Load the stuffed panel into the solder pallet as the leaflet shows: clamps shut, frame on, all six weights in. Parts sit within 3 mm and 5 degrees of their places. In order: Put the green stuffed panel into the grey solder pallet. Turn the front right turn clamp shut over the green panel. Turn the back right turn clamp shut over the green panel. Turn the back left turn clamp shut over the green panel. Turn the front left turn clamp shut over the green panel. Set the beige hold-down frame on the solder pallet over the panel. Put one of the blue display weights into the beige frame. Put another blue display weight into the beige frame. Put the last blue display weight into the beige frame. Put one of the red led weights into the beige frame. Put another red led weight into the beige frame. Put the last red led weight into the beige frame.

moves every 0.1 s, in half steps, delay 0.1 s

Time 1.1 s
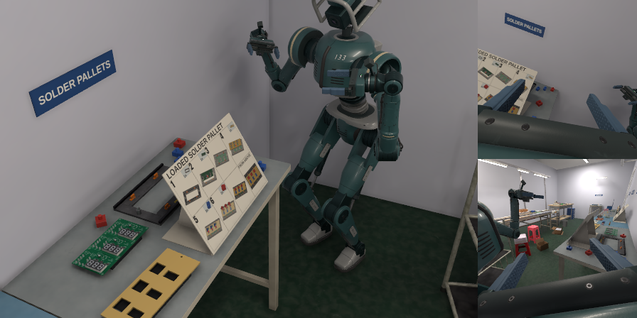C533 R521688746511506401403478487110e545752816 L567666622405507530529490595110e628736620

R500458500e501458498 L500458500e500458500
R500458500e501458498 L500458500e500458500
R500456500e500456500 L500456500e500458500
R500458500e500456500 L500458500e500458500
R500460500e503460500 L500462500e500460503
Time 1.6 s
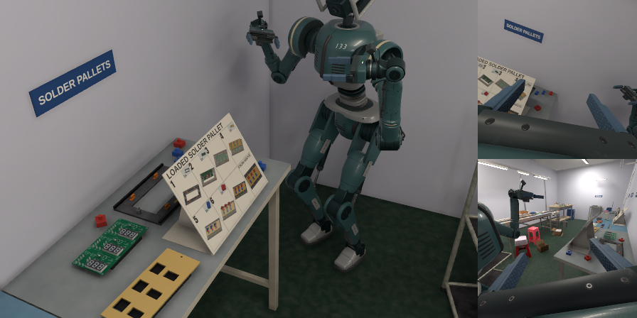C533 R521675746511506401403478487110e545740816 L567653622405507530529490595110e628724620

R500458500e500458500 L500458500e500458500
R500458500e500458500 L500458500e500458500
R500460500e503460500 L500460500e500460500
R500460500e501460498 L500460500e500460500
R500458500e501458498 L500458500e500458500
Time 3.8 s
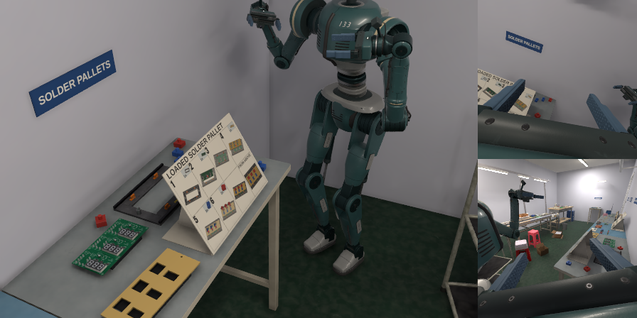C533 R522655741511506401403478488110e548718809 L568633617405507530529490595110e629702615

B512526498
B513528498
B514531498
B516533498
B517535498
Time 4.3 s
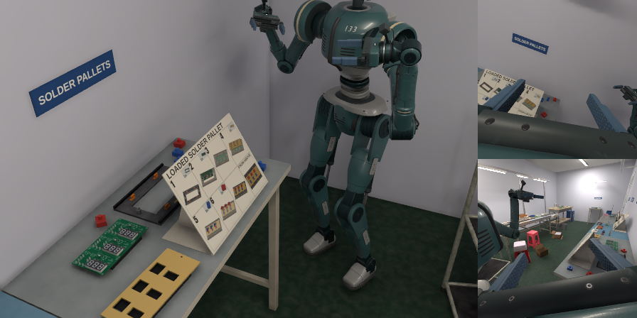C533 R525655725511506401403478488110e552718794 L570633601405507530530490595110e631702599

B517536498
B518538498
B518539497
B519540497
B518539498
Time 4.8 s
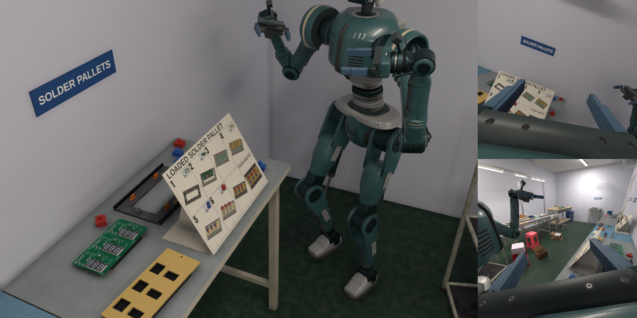C533 R529655705510506401403478489110e556718773 L573633580405507531530490595110e634702578

B519539498
B518539498
B518539497
B518538497
B517536498
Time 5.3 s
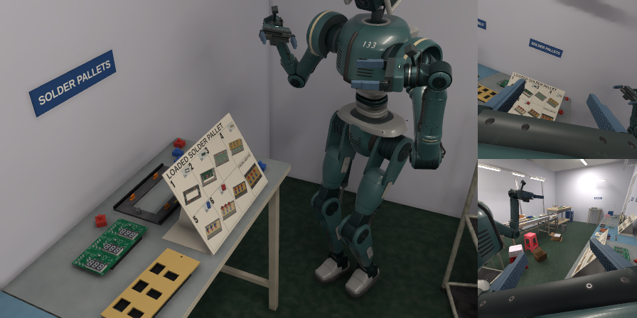C533 R533655682509506401403478490110e561718751 L576633557406507532531490595110e637702555

B516535498
B515533498
B514530498
B513527499
B512525498
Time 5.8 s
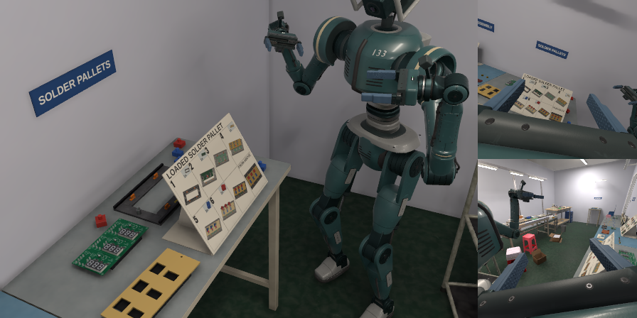C533 R537654665508506401403478491110e565718732 L579633539406507533532490594110e639702535

B511523498
B509520499
B508516500
B506512499
B504509499
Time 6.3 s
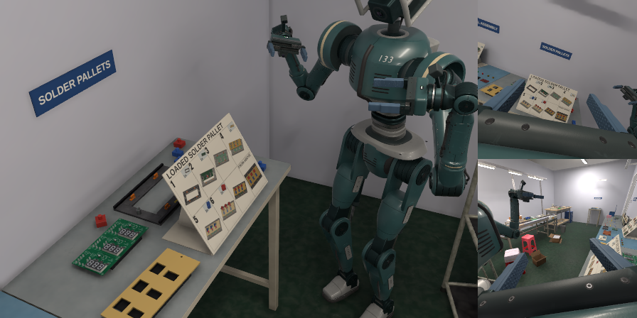C533 R539654651508506400403478491110e567718720 L580633525406507533532490594110e640702522

B502506500
hold
hold
hold
hold
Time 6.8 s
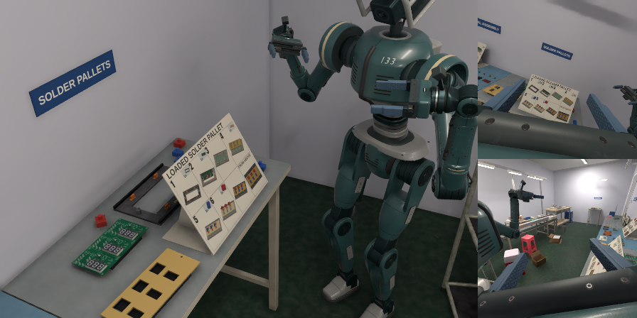C533 R539654648508506400403478491110e568718717 L581633522406507533533490594110e641702519

hold
hold
R500496500497500500500
R500490497493498499500
R499480494488494498500
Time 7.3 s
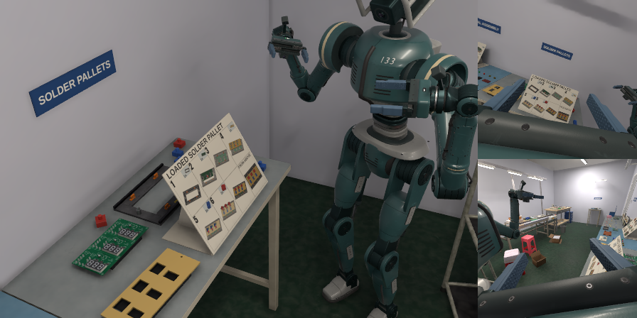C533 R539654648508505400403477491110e568718717 L580633523406507533532490594110e641702519

R497470495483492496500
R495458493475490496500e483504486
R492450494469488493500e481504482
R491440495463484491500e476504476
R486430499459482490500e471506469
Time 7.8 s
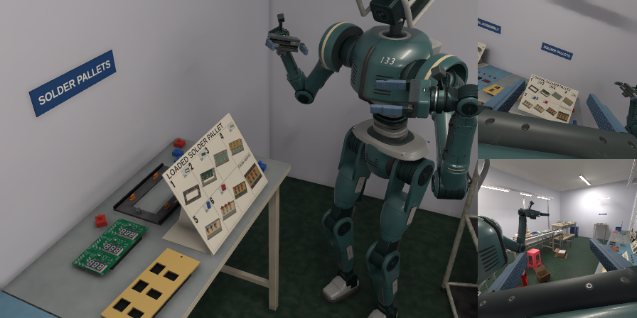C533 R538645647515487402403479488110e564719713 L581633523406507533532490594110e641702519

R480424502454482487500e466504465
R472420506453482482500e466504463
R461416507449480477500e463502457
R451416507450478473500e458500453
R438420504449476467500e456496449
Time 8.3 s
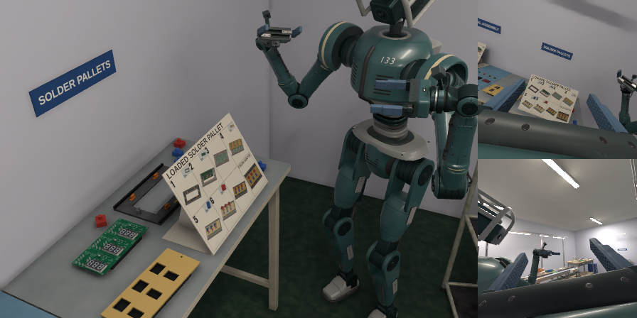C533 R532625647526446420404486478110e554720704 L581633523406507533532490594110e641702519

R424422498452476461500e453492447
R412430486458476456500e451486446
R400436468465476451500e449480442
R393446445473474445500e448474440
R389456418482474442500e448468440
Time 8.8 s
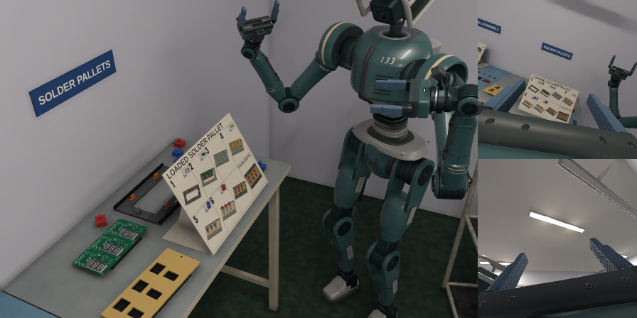C533 R511605644514413453410508458110e541716690 L580633523406507533532490594110e641702519

R392468388493474441500e448462440
R400482359505476440500e451454440
R415498334518478440500
R434516314531480443500
R455534303541482448500e457436448
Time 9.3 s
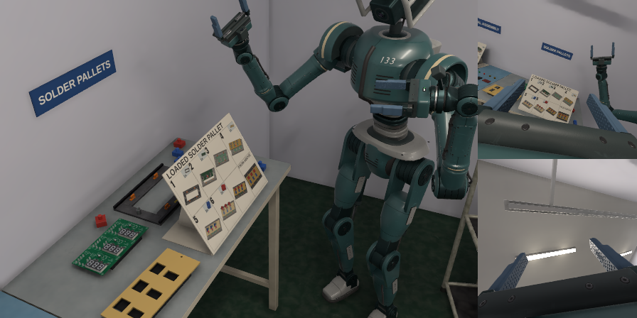C533 R485598611476415454436550441110e528705673 L580633523406507533532490594110e641702519

R476554296552486452500
R498574301561490459500e465426451
R510592318569494465500e468422457
R516608346574498472500
R519620374579504478500
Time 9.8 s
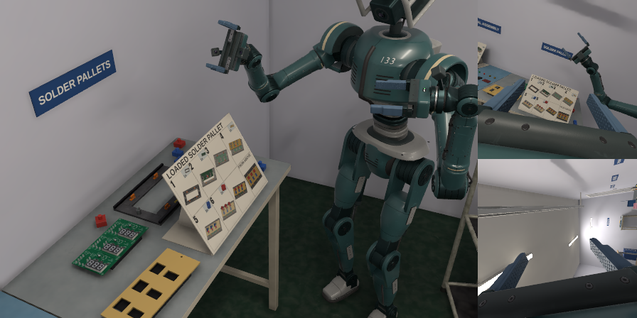C533 R480611565456454423467588466110e518687659 L581633522406507533532490594110e641702519

R515626407581508483500e482414468
R508624442581512488500e486410473
R495614481580518493500e492414478
R486602512578520496500e498420478
R478586537574524498500e499422482
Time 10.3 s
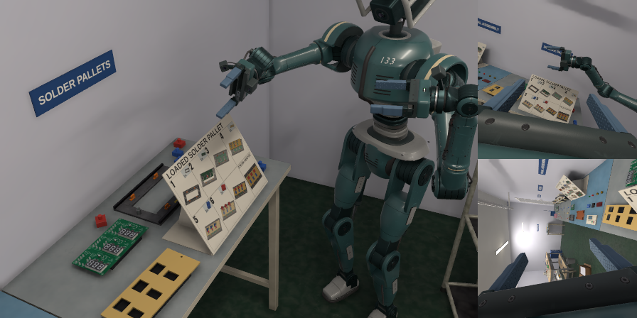C533 R481645541443527422484589542110e514665650 L581633522406507533532490594110e641702519

R472568557570528499500e505424484
R468546575565530498500e508428486
R468528585560530499500e510432490
R470510592554530500500e511436496
R473496594548532500500e512442497
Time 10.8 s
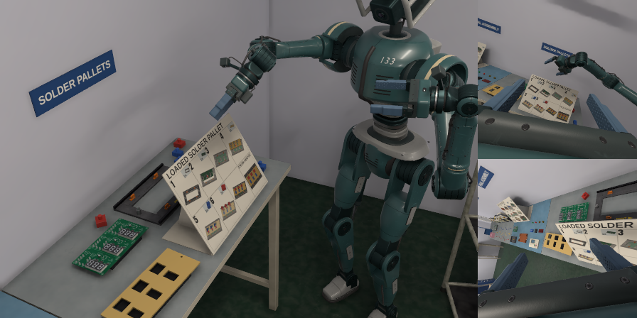C533 R473660557429563469504548588110e515646647 L581633522406507533532490594110e641702519

R477486589543530501500e514448496
R484480584538528500500e514454496
R488474575532526498500e514460496
R493472566527524498500e514464498
R496474556521520499500e511472499
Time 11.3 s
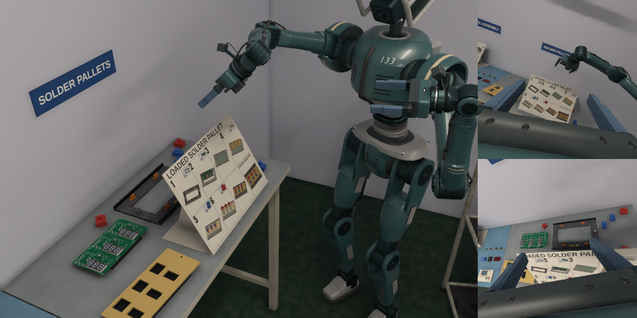C533 R468656581427567514530513595110e519632646 L580633523406507533532490594110e641702519

R498478547516518500500e508480499
R500482536511514499500e506484499
R501488521507508501500
R500494510504504501500
hold
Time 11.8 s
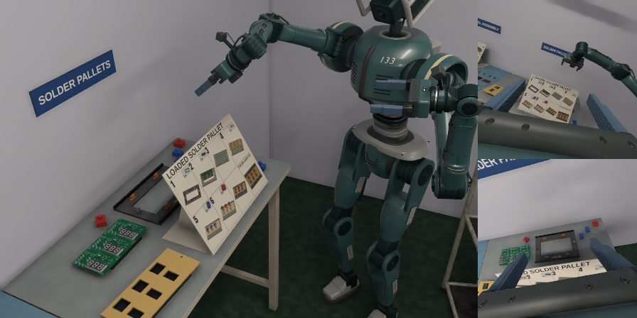C533 R468650592431564533543501590110e521627646 L580633523406507533532490594110e641702519

hold
hold
B501500500
B506502499
B514506498
B523509498
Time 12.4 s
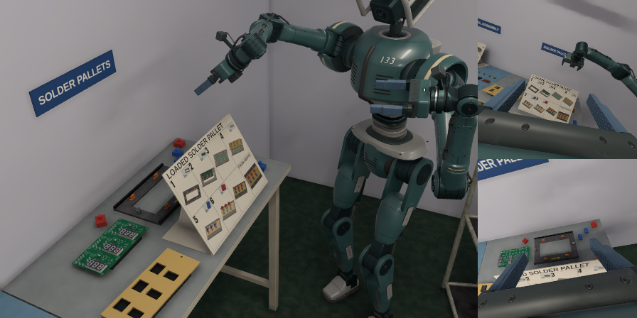C533 R467650592431564534544500590110e520627645 L580632522406507533533490594110e640702519

B531512497
B538515496
B544517495
B550519495
B555521495
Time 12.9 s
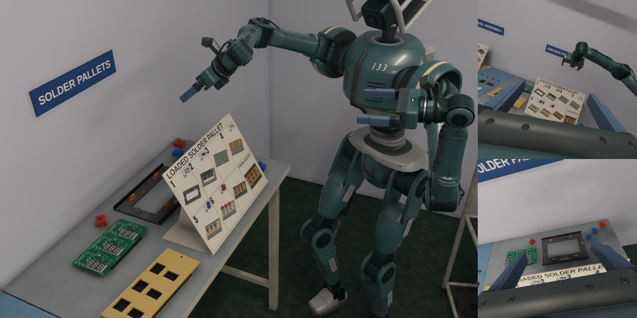C533 R456650579431564535545500589110e510627632 L568632508406507534534490594110e628702503

B559523494
B562524493
B566526493
B568526493
B567526493
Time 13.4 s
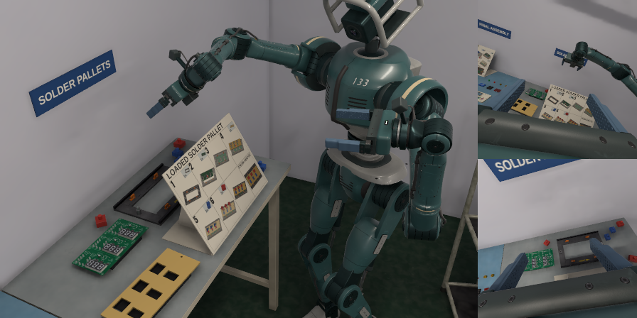C533 R435650555432564536547500588110e490627606 L545632481407507537536490593110e606702475

B566526493
B565525493
B562524494
B558522494
B554521494
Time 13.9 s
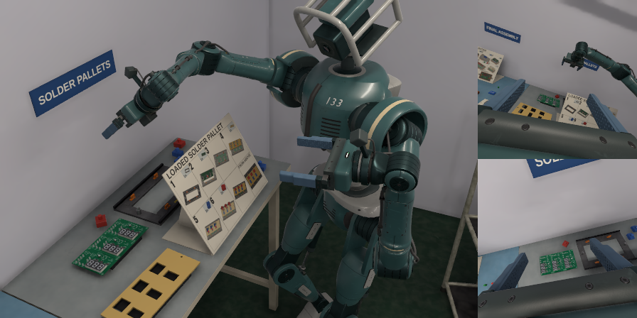C533 R411650529433564538549500587110e467627579 L519633452408507539538490592110e580702445

B548519495
B543517496
B536514496
B529511496
B521508498
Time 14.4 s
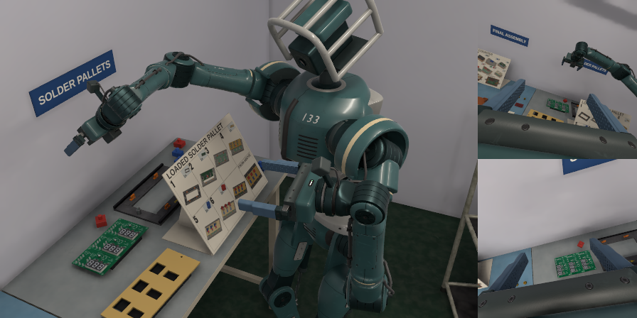C533 R394650511434564539551500586110e451627560 L501633432409507541540490591110e561702424

B513505499
hold
hold
hold
hold
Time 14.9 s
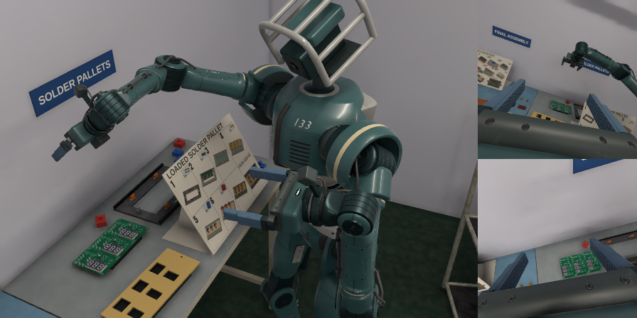C533 R389650507434564540551500586110e447627556 L496633427409507541540490591110e556702419

hold
hold
hold
hold
E492504
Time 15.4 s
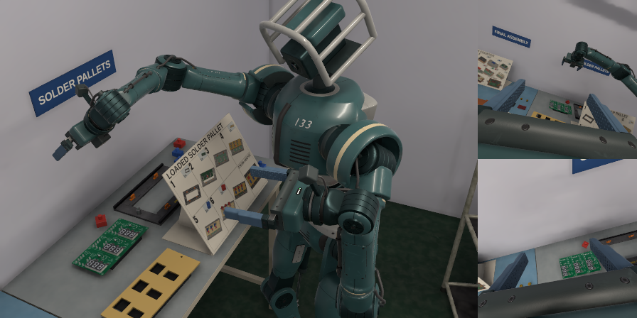C533 R389650507434564540551500586110e447627556 L496633428409507541540490591110e556702419

E468514
E434528
E402541
E383549
E383549
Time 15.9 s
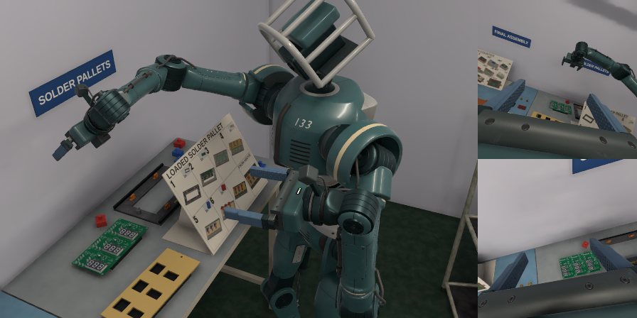C533 R389650507434564540551500586110e447627556 L496633427409507541540490591110e556702419

E403541
E437526
hold
hold
hold
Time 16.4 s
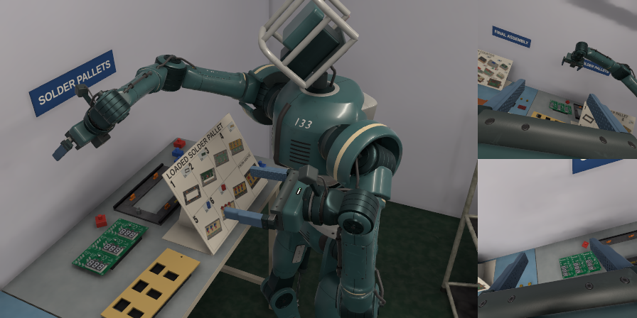C533 R389650507434564540551500586110e447627556 L496633427409507541540490591110e556702419

hold
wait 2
R500520504498500498460
R501544508497500494460
R499576512495500489460
R500596514490498485460
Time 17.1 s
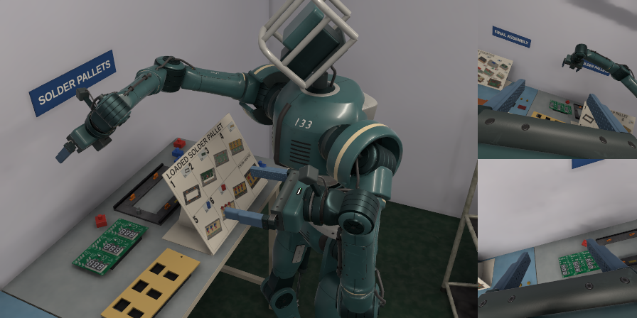C533 R390653507435565539551500586100e446629557 L496633427409507541540490591110e556702419

R500610518490498485460
R500614520490498483464e480548536
R500612518490498483500
R500612518490500483500
R500614518490500483500
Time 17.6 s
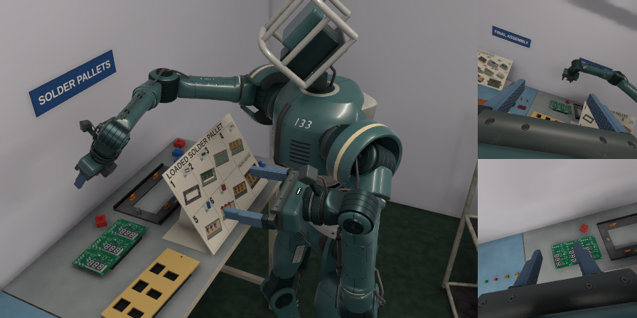C533 R389683512445577532549500587051e440642566 L496633427409507541540490591110e556702419

R500614520490498483500
R502612520492498483500
R502614518492498483500e498548522
R502612516490498483500e500546518
R500612518490498485500e502550518
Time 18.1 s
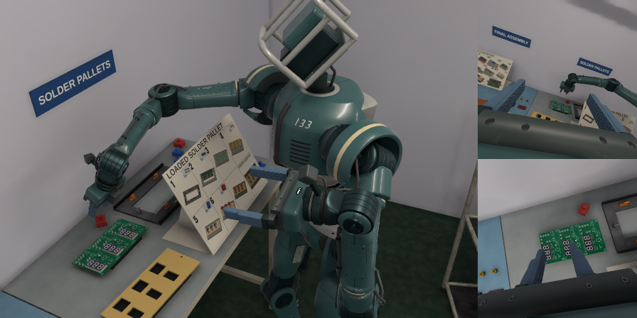C533 R389714517457587524548499588042e438656573 L496633428409507541540490591110e556702419

R500604518490498485500e503550514
R502590516493498487500e505544510
R501570512493500491500e505534506
R501550508495500492500
R500526504
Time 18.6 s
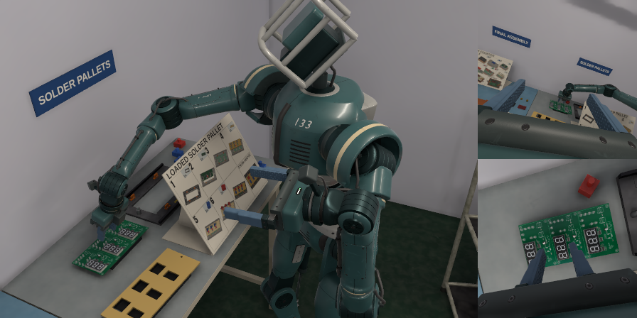C533 R389740521468593517547500588042e439668576 L496633427409507541540490591110e556702419

R500512500
hold
hold
hold
R498514502
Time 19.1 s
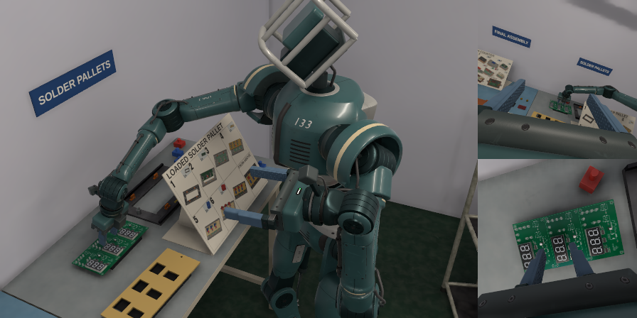C533 R389743522470594516547500588042e439670576 L496633427409507541540490591110e556702419

R496530502500498498500
R496540504
R494538503
R494532503
R494524503
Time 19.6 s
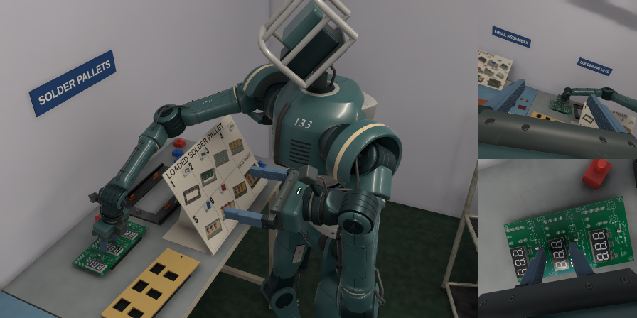C533 R388751523471594516546499589042e440674574 L496633428409507541540490591110e556702419

R494516503
R496510500
R498504500
hold
R500500500500500500460
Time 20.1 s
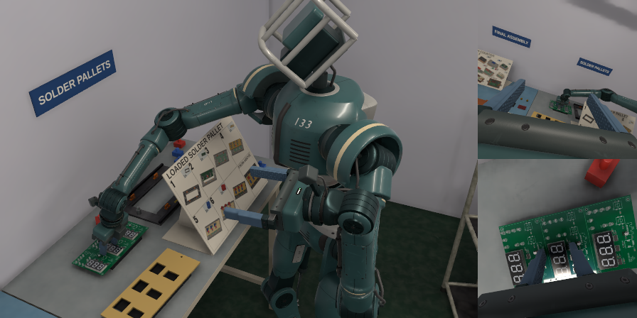C533 R387755523471594516546499589042e441676573 L496633427409507541540490591110e556702419

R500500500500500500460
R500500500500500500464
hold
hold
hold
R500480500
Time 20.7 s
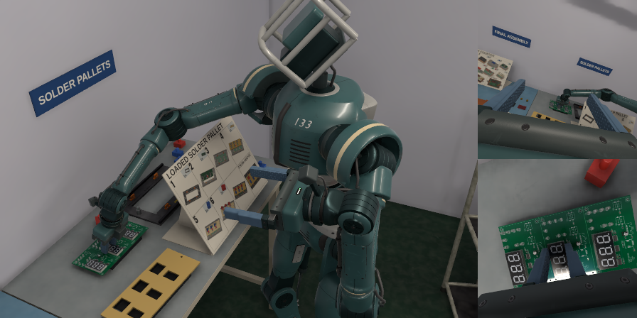C533 R387755523471594516546499589028e441676573 L496633427409507541540490591110e556702419

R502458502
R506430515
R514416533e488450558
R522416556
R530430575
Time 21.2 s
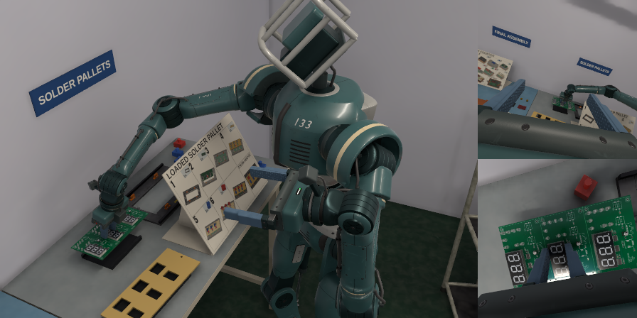C533 R389740527470594515546500589028e439669581 L496633427409507541540490591110e556702419

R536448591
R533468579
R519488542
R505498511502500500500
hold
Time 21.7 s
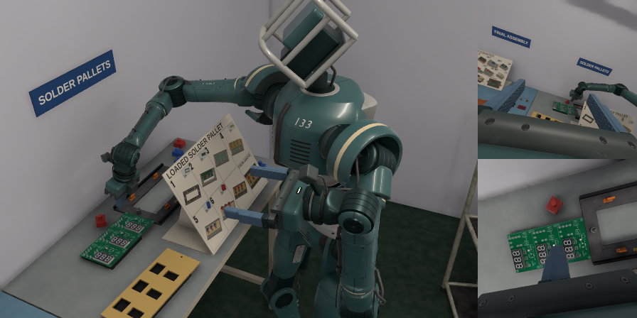C533 R396730544471594515546500589000e441662602 L496632428409507541540490591110e556702419

hold
hold
R498514486500500500540
R497530468500500500540
R495546452500500500540
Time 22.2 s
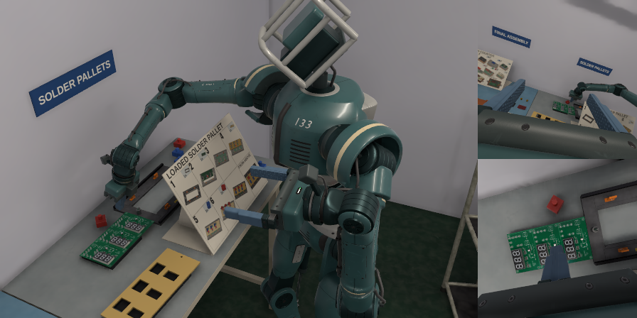C533 R396732542471594516546499589003e441663601 L496633428409507541540490591110e556702419

R492554445500500500534
R494550448500500498500
R496536462
R498518478498500500500
R499508492
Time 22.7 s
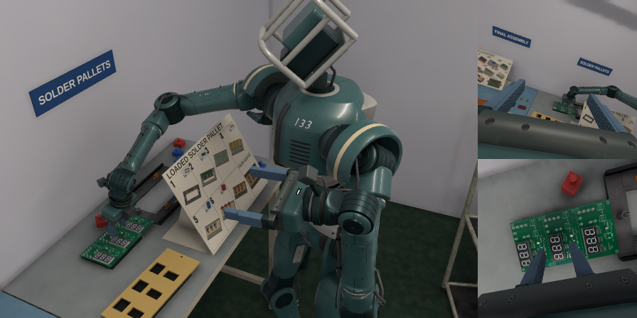C533 R394743531472594516546498589042e439669587 L496633427409507541540490591110e556702419

R500502498
hold
hold
R494514501503500506500
R490528503505500511500
R489536505508500515500
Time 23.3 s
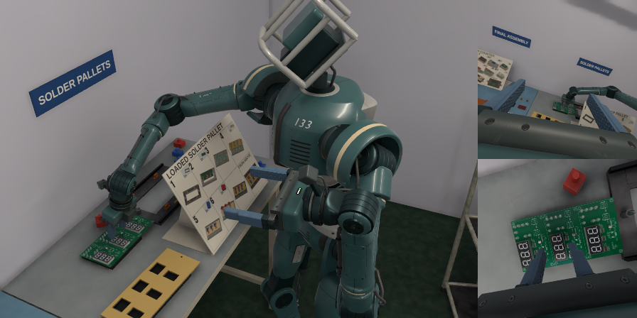C533 R394744529471594516546499589042e440671585 L496633427409507541540490591110e556702419

R489534505508500515500
R490530505505500510500
R490524503
R494516503
R496510502
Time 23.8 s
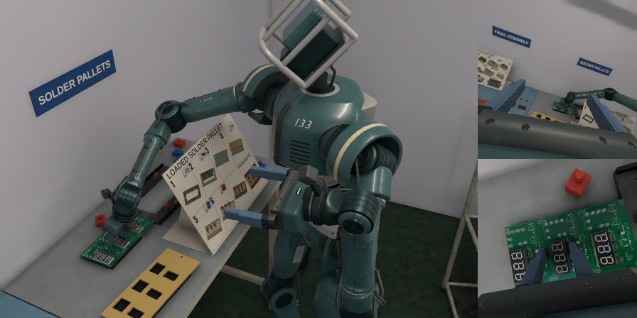C533 R391753531461590521546499589042e440675582 L496633427409507541540490591110e556702419

hold
hold
R500500500500500500460
hold
hold
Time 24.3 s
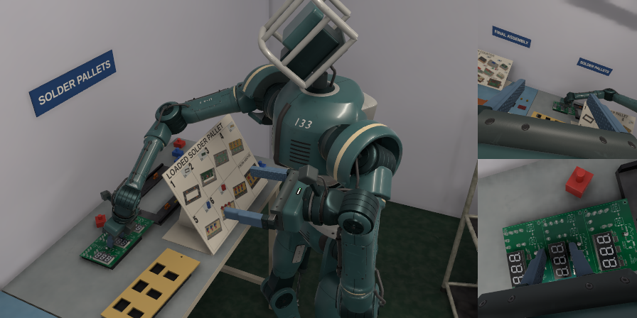C533 R390754531461590521546499589037e441675582 L496633427409507541540490591110e556702419

hold
hold
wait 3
R500478500
R500454502
R503424512e491454529
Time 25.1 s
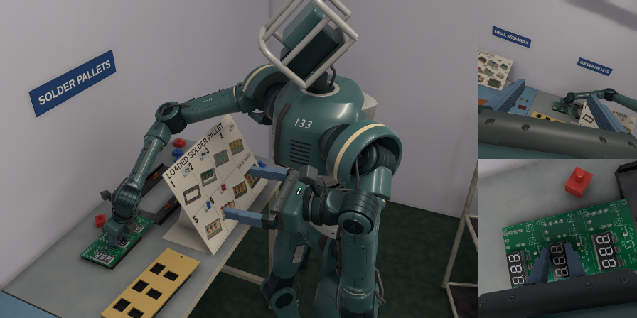C533 R390754531461590521546499589028e440675582 L496633427409507541540490591110e556702419

R511406527
R522406554
R532422577
R538444594
R541460604
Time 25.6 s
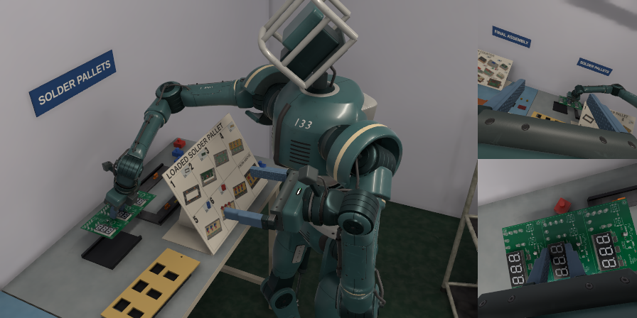C533 R394734539461590521546500589028e440663598 L496633427409507541540490591110e556702419

R544480610
R544494610
R544510608
R544522608
R541540600
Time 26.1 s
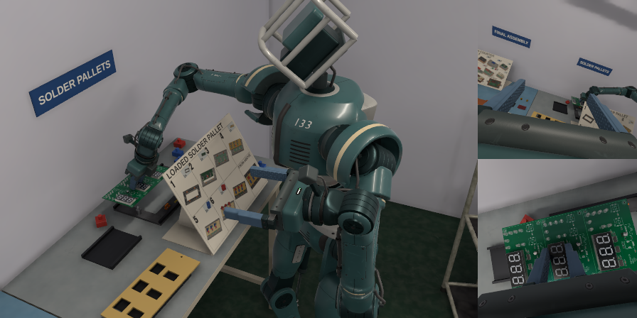C533 R407728570462590520546499589028e453659626 L496633427409507541540490591110e556702419

R538556592
R530570575
R522576554
R511568531
R506552515
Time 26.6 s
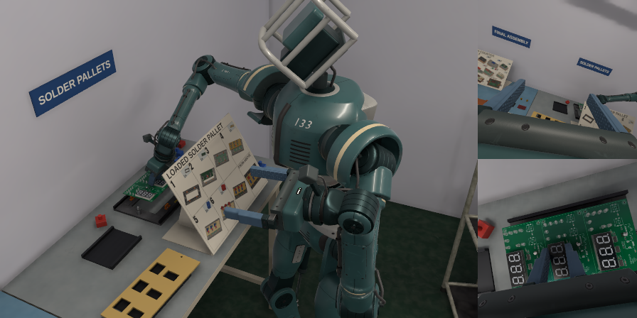C533 R415742590462590520546499589028e467660640 L496633428409507541540490591110e556702419

R502530504
R502514502
hold
R500500500
hold
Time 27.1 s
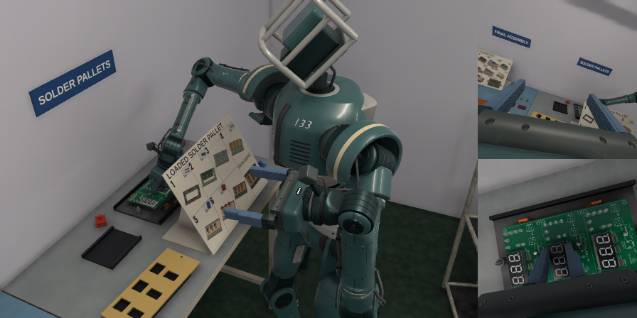C533 R416751593462590521546499589028e466662639 L496633427409507541540490591110e556702419

hold
R500502500
R502506498
R504510498
R504510498
R502510500
R502510500e493498495
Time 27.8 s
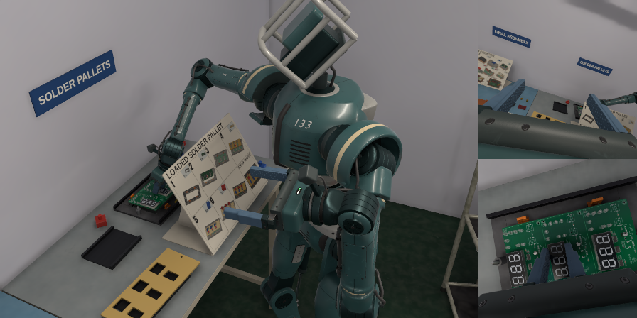C533 R417753593462590521546499589028e465662638 L496633427409507541540490591110e556702419

R500510500
R500510498
R500512500
R500510500
R500510500
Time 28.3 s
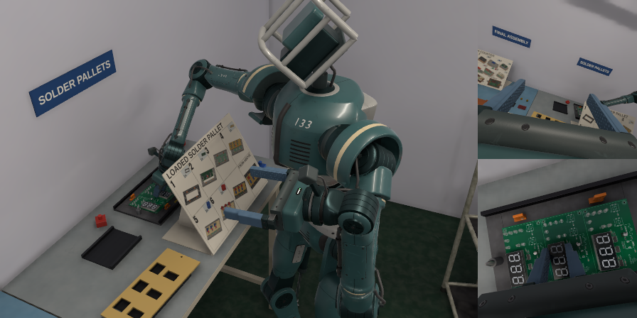C533 R417756593462590521546499589028e463663637 L496633427409507541540490591110e556702419

R500510500
R500500500
hold
hold
hold
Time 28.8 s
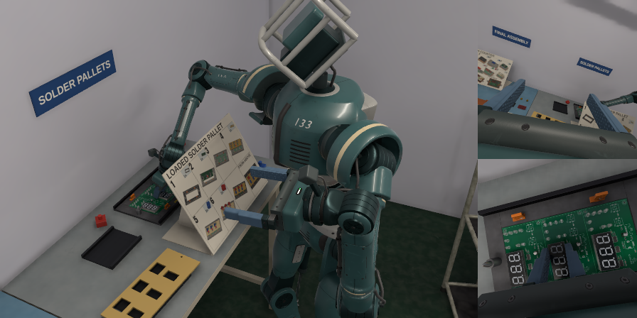C533 R417757593462590521546499589028e463663636 L496633427409507541540490591110e556702419

hold
hold
R500500500500500500512
hold
hold
hold
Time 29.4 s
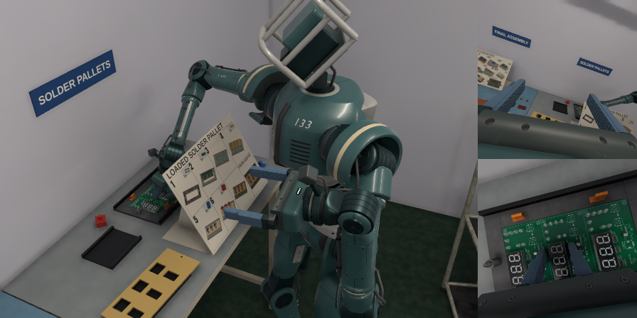C533 R417757593462590521546499589040e463663636 L496633427409507541540490591110e556702419

hold
R500488500
R500470500
R504460504498514498500
R513460507495536492476
R521468512491552487500
